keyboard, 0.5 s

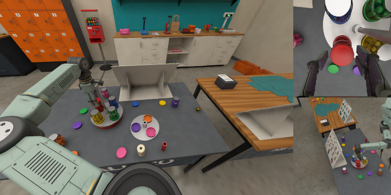R -337 450 468, 0 100 0, 19 0 -98, 65. Base. Camera 1354, 0 68 74, 100 0 0

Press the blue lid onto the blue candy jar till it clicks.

> r57
